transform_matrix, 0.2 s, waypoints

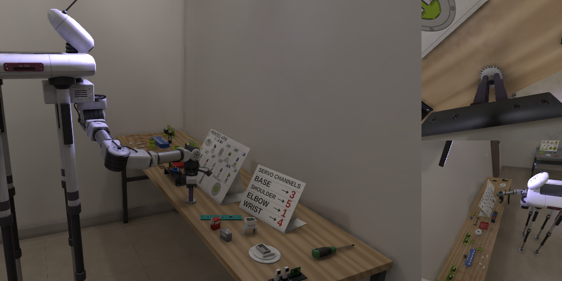R 630 -276 22, 0 0 -100, -36 -93 0, 13. Base. Camera 3 -1717 741, 43 86 -27, 90 -44 3
matrix: 0.934 -0.357 0.002 0.630 -0.357 -0.934 0.001 -0.276 0.002 -0.002 -1.000 0.022; gripper: 0.013
base: 0.000 0.000 0.000

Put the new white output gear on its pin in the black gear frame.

matrix: 0.933 -0.359 -0.001 0.630 -0.359 -0.933 0.000 -0.276 -0.001 0.000 -1.000 0.067; gripper: 0.000
